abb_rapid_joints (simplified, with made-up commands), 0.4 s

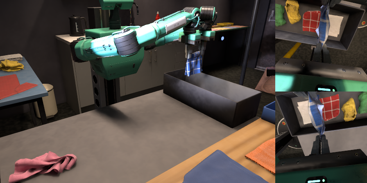R joints 102 -5 -76 78 100 -102 1, 501 175 270, -1 6 -100, 100 -7 -2, 4. L joints 111 57 -85 110 110 -104 -38, 505 283 272, 0 -6 -100, -100 7 0, 4. Torso joints 451. Base. Camera 1188 -703 534, -73 56 -40, 62 79 -2
T_ROB_R: MoveAbsJ [102.3,-5.3,-75.6,78.3,100.4,-101.8,0.8], v10, fine, tool0;
T_ROB_R: g_MoveTo 3.6;
T_ROB_L: MoveAbsJ [110.5,57.2,-85.5,110.3,110.2,-103.5,-37.6], v10, fine, tool0;
T_ROB_L: g_MoveTo 3.7;
Set_torso [450.6];
Set_base [0.0,0.0,0.0];

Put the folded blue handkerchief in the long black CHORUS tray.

T_ROB_R: g_MoveTo 6.2;
T_ROB_L: MoveAbsJ [110.6,57.1,-85.5,110.3,110.2,-103.6,-37.6], v40, fine, tool0;
T_ROB_L: g_MoveTo 6.0;
Set_base [3.1,-1.0,1.6];
